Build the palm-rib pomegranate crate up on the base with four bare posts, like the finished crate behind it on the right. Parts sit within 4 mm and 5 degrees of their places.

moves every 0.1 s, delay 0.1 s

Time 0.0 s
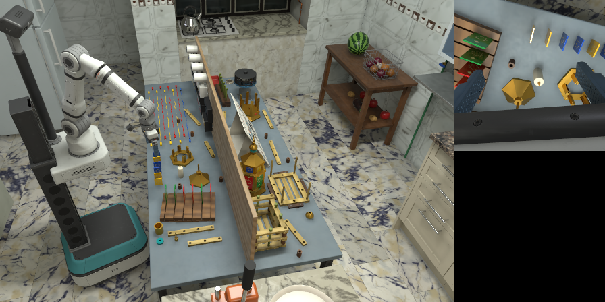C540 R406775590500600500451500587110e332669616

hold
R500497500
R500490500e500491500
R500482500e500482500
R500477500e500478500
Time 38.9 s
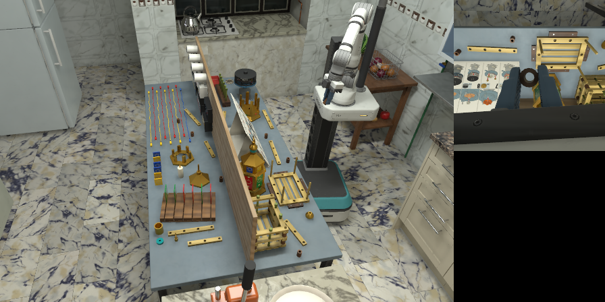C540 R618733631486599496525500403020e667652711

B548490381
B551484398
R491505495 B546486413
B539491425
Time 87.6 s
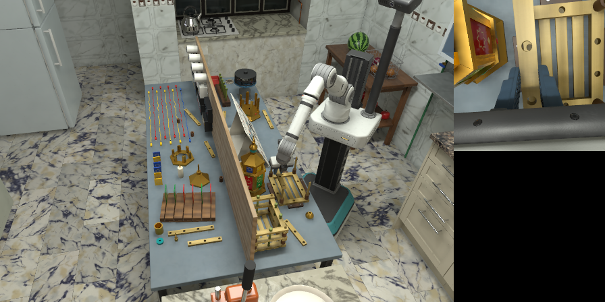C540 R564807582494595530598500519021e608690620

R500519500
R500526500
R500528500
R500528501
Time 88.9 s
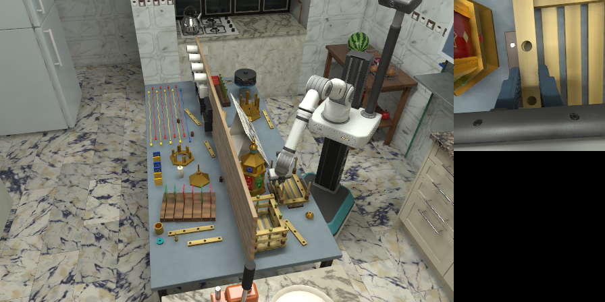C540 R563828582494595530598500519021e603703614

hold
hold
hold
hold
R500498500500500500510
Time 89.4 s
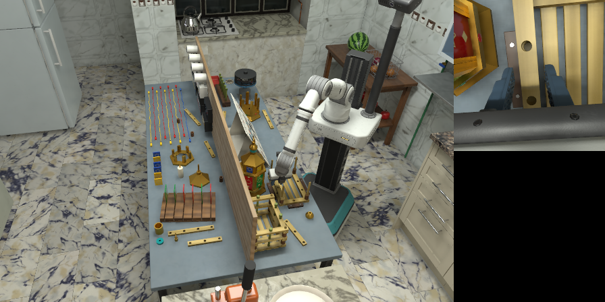C540 R564828582494595530598500519036e603703614

R500489500
R500479501
R503470504
R506467509
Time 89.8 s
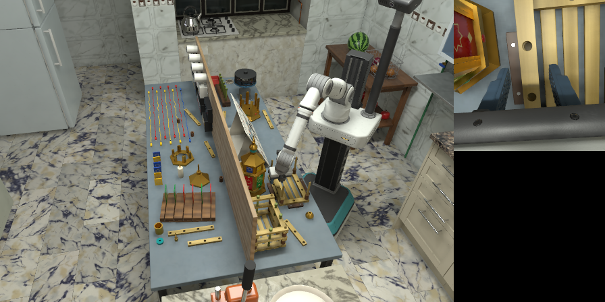C540 R564822583494595530598500519046e605697617

R512466520
R518467533
R519472546
R516478555501501500500
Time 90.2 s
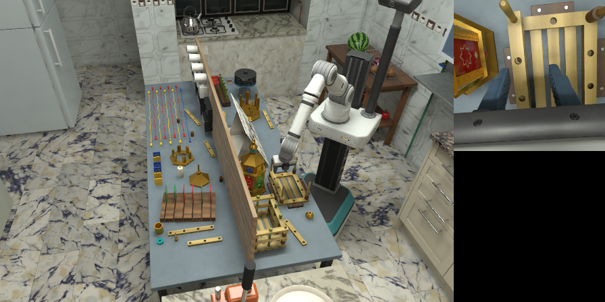C540 R568809591494595530598501519046e610686624

R510486560501503500500
R504492563501503500500
R499497564501503499500
R496500564501504499500
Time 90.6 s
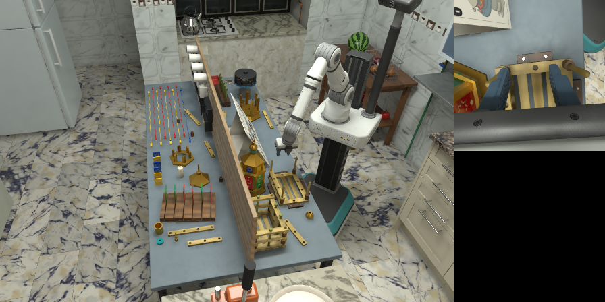C540 R573803616494595530599501516046e613672638

R494503563501504500500
R493505563501503500500
R492506563501503500500
R491506563501504500500
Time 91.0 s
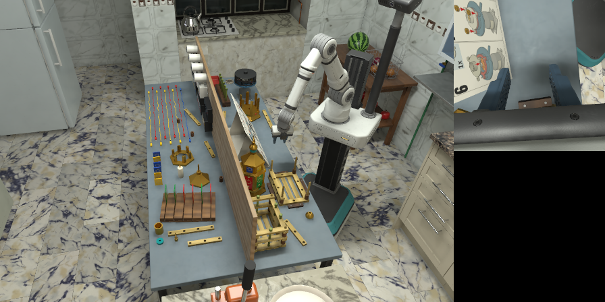C540 R570804644497595531599500511046e610668652

R491506563501504501500
R492506563501503501500
R492506563501502500500
R492506563501502500500
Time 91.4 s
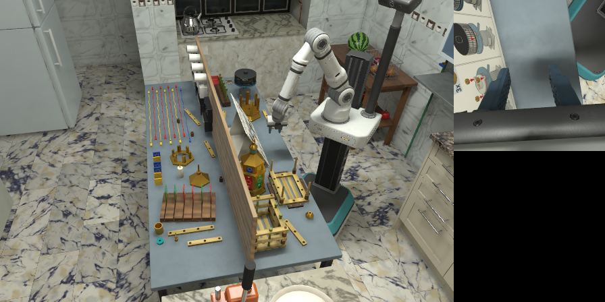C540 R567807674498595532600500506046e603667669

R494506563
R495506563
R497506564
R498507564501499500500
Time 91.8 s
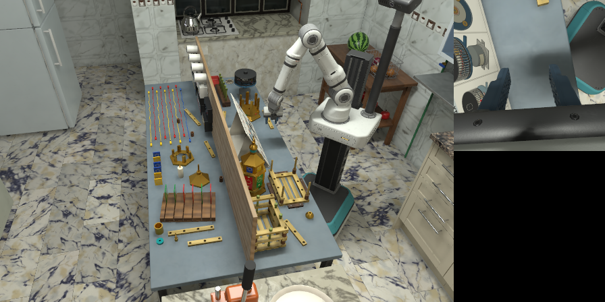C540 R564809698499595532600500504046e599668681

R500507564501497500500
R501508564500495501500
R502510563500494501500
R503512560500494500500
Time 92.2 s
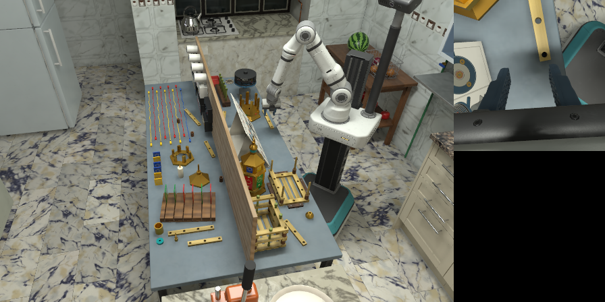C540 R565813728497595532600500509046e598671704

R503517552500493500500
R503522541499494500500
R501523526499496500500
R500522513500498500500
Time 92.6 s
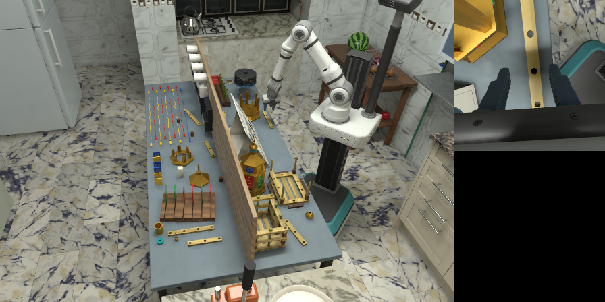C540 R566820747495595530599500517046e596676716

R499517505
R499512502
hold
R500502500
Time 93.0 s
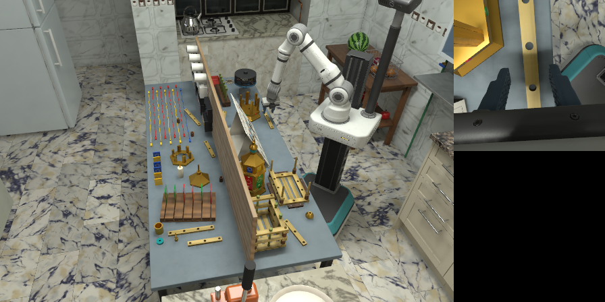C540 R566827750494595530598500519046e592683721

hold
hold
R500508500
R500518500
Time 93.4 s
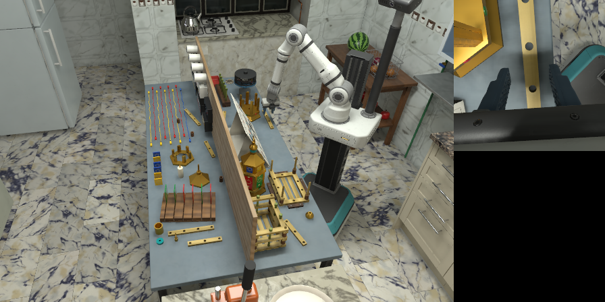C540 R566828750494595530598500519046e592683721

R500524501
R500524501
R501518500
R501511500
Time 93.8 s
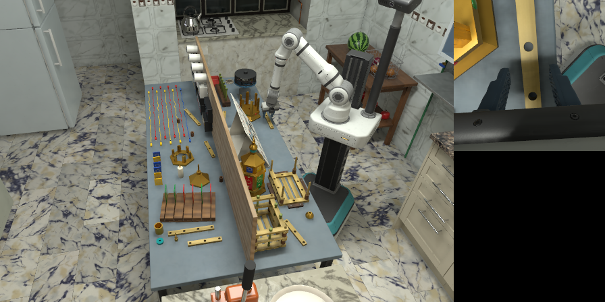C540 R566837751494595530598500519046e586691724

R500505500
hold
hold
R500500500500500500467
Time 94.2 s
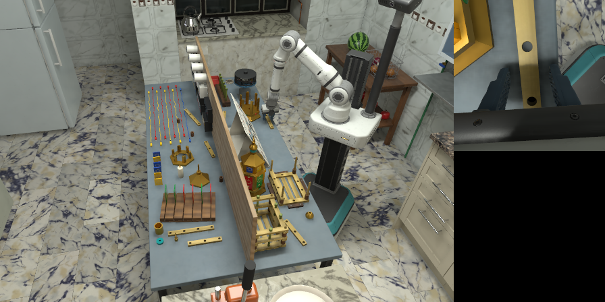C540 R566840751494595530598500519046e585693725

R500500500
hold
hold
hold
hold
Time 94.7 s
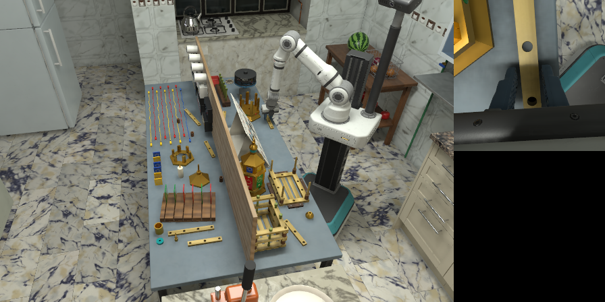C540 R566840751494595530598500519025e585693725

hold
hold
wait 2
R500489500
R500478499
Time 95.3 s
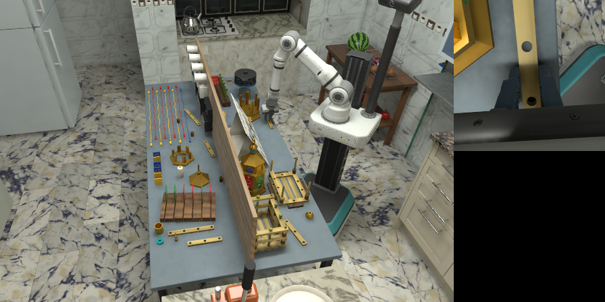C540 R566840751494595530598500519021e585693725

R500472495501501500500
R500471488501503500500
R499471473502506500500
R499473458503509500500
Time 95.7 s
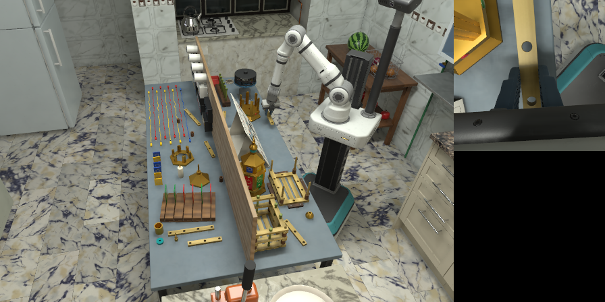C540 R566828747495595531599500516021e590684720

R499477446503510500500
R498482440503510500500
R499485438502509500500
R500486437500508499500
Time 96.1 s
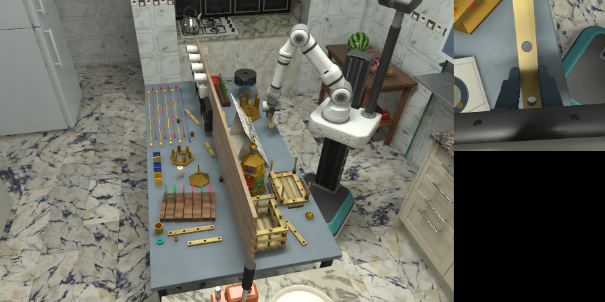C540 R566818723499593536600500501021e592675700

R502487437500506499500
R504487437500505500500
R506487437
R508487437
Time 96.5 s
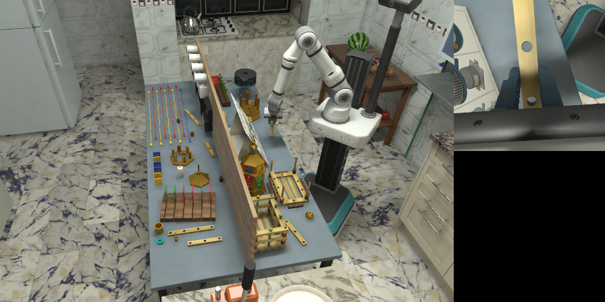C540 R567812696502593537600500493021e595671680

R511487437
R512487437499498500500
R514487438499496500500
R516487439498496500500
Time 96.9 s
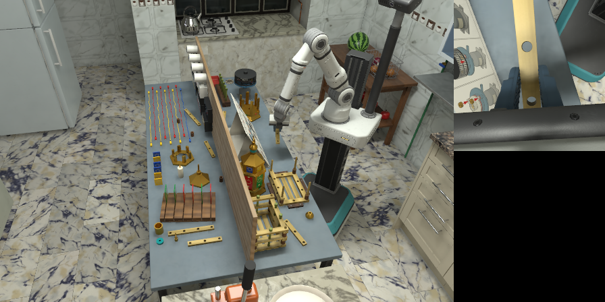C540 R573807669501593537600501495021e604667664

R516487439498495500500
R517487439498495499500
R517487438498495499500
R517487438498494500500
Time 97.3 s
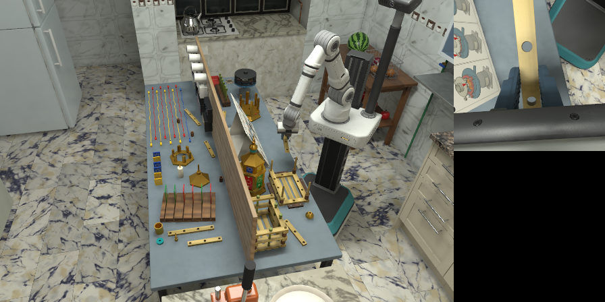C540 R581801643499594535600500502021e614665652

R517487438499494500500
R517488438499494500500
R517490438498494500500
R517491439498494500500
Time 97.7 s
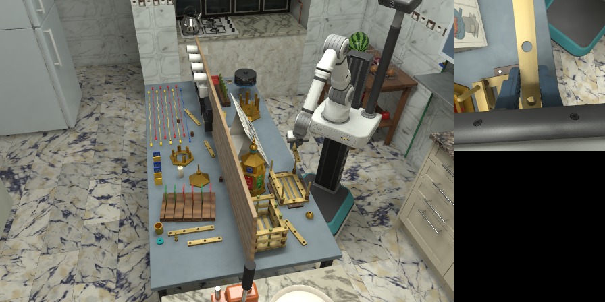C540 R589795616496594533599500511021e623666642

R516496444498495499500
R513503451499495499500
R509512463499496500500
R506519476
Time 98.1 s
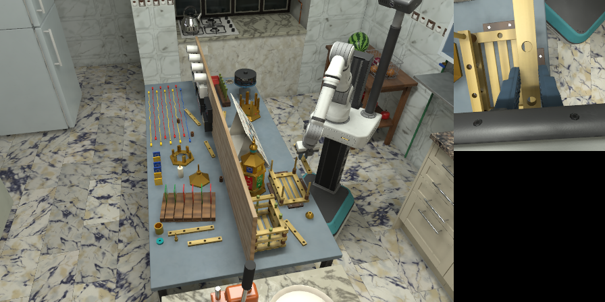C540 R596795594495595531598500518021e628670632

R502519488499499500500
R500516496
R500509500
hold
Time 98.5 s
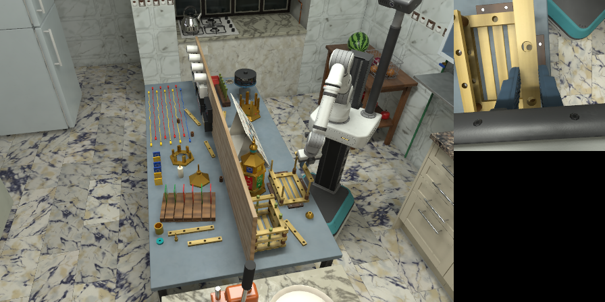C540 R597802589494595530598500520021e627675625

R500500500
hold
hold
R500502500
R500504501
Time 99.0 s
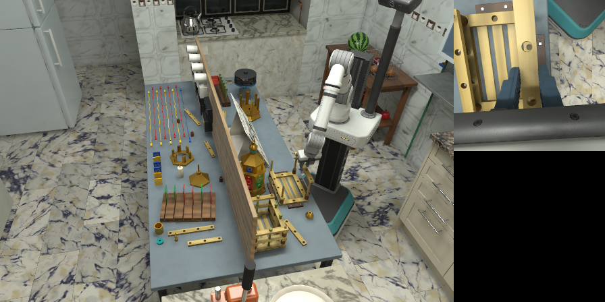C540 R597802589494595530598500520021e627676624

R500506501499500501500
R500506501
R501505500
R500505500
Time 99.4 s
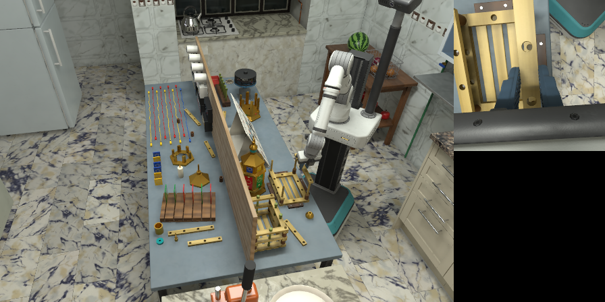C540 R597805589493595529598501520021e626676624

R500505500
R500505501
R500505500
R500504500
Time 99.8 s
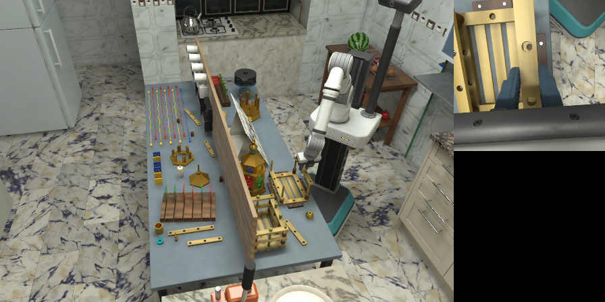C540 R597807589493595529598501520021e626678622

hold
hold
hold
R500509500
R500519500
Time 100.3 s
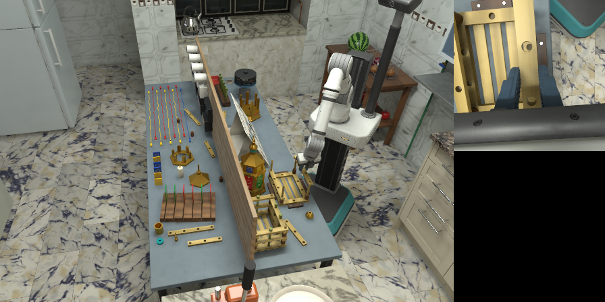C540 R597808589493595529598501520021e625678622

R500526500
R500528501
R500528501
R500527500
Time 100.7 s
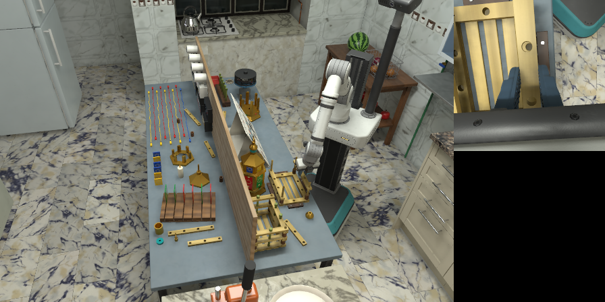C540 R597820589493595529598501520021e622686615

R500522500
R500515501
R500507500
hold
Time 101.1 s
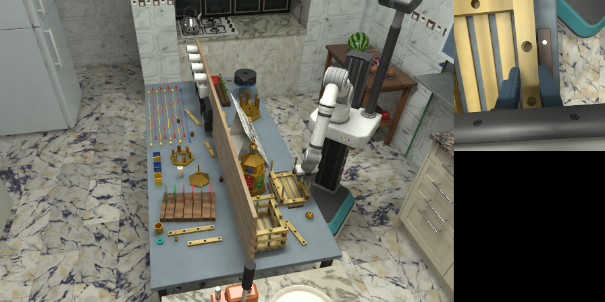C540 R597828589493595529598501520021e620691612

hold
R500500500
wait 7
R500500500500500500515
hold
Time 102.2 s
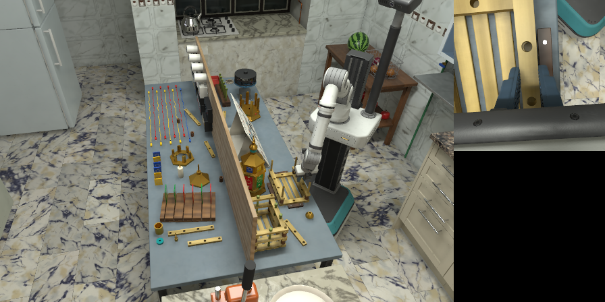C540 R597828589493595529598501520021e620691612

hold
hold
R500497500500500500538
R500488500
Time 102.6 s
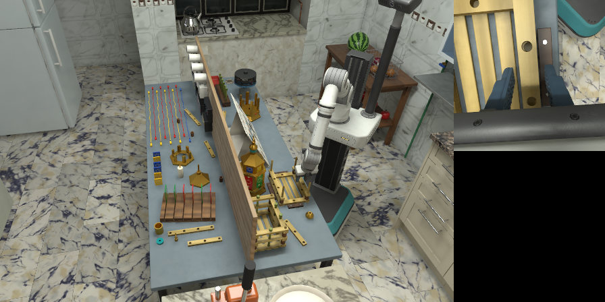C540 R597828589493595529598501520036e620691612

R500477498
R499465491499499500500
R497458481498497499500
R495457468496496499500
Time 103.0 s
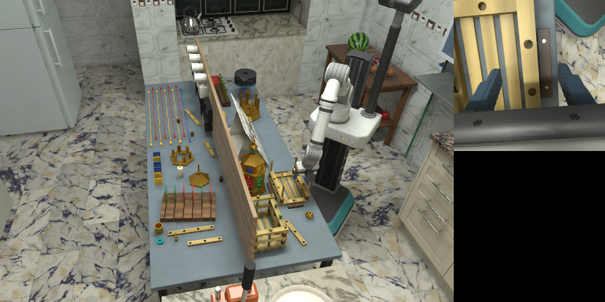C540 R597819588493596529598501520072e623685616

R493461456495494499500
R491470447494493498500
R490482442494493498500
R489496441494493498500
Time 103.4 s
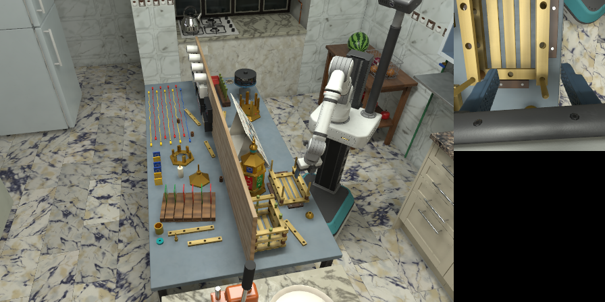C540 R594802570493598521596501528074e626681618

R489508440493493497500
R489517442493494497500
R488523445493494498500
R489526450493495498500
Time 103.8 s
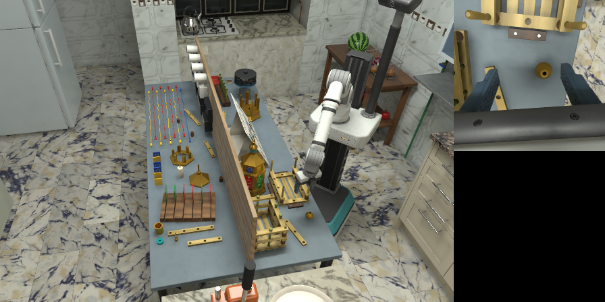C540 R590804545496599512593500538074e623694608

R491527454494495498500
R492528461495496498500
R493530467495497498500
R494531476496498499500
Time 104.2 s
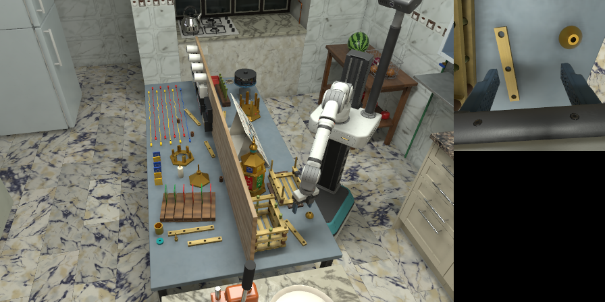C540 R586815525498600504589500545074e619715598

R496530485498498499500
R498524493
R499517498499500500500
hold
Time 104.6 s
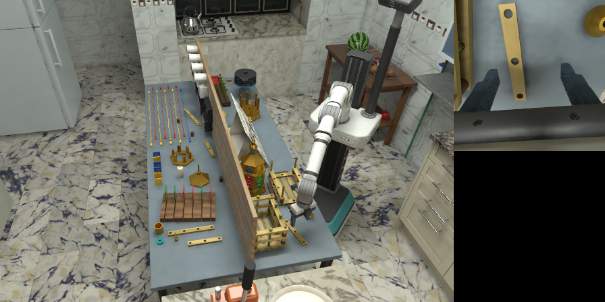C540 R584827517500600501588499547074e617730594

R500502501
hold
hold
R501508499
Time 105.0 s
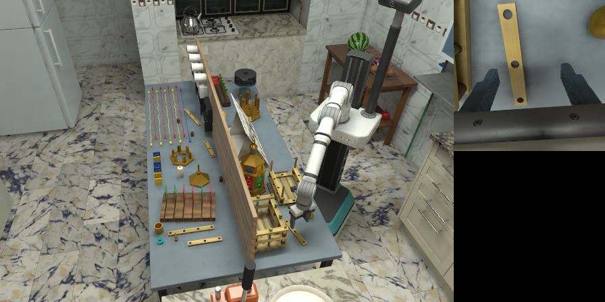C540 R584829517500600500588500547074e617731594

R501518498
R502524497
R501524497
R501519499
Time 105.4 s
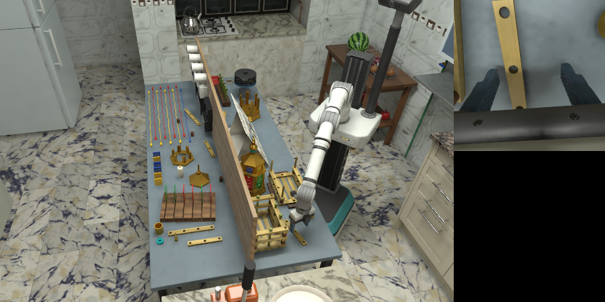C540 R585836516500600500588500547074e617737593

R500512500
R500505500
hold
hold
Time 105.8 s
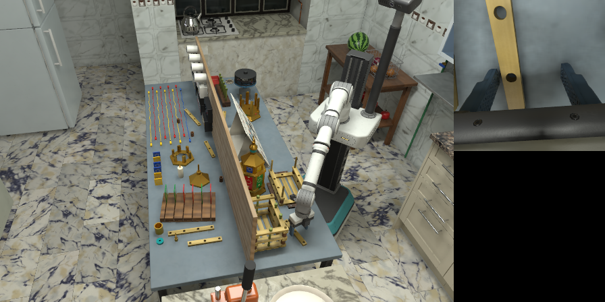C540 R585841516500600500588500547074e617742593

R500500500500500500460
R500499500500500500460
R500499500500500500460
R501500500500500500460
R501500500500500500460
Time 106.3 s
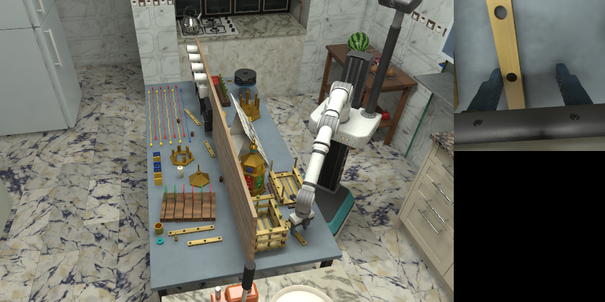C540 R585841516500600500588500547058e617742593

R500500501500500500460
hold
hold
hold
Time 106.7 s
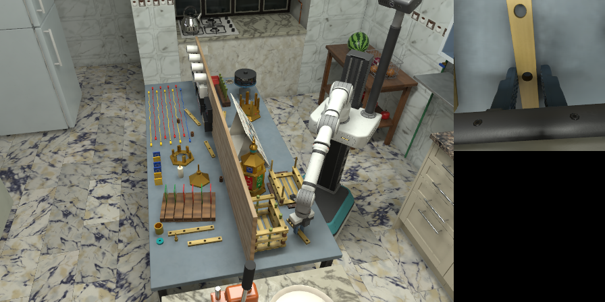C540 R585841516500600500588500547022e617742593

hold
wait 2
R500488500500500500490
R501476501500499500500
R501467506500494500500
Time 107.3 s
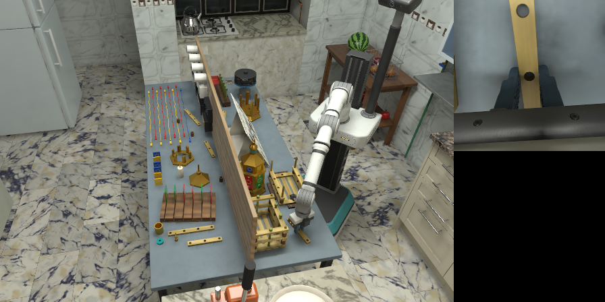C540 R585839516500600500588500547021e617741593

R502466514500487500500
R501464523500478500500
R501463531500471500500
R500462538501466500500
